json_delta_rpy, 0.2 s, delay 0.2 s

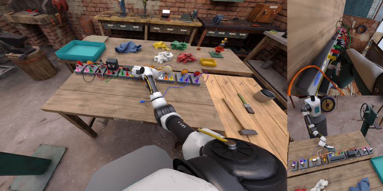R 759 -261 866, 83 -27 -50, 34 94 5, 2, tips 18 33 107, 19 56 109, 7 45 63, -10 43 56, -22 42 51. Base. Camera 101 -34 1390, 57 -27 -78, -39 -92 3

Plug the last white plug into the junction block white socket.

{"arm": {"position": {"x": -0.4, "y": 0.1, "z": -4.5}, "grip": 0.00}}
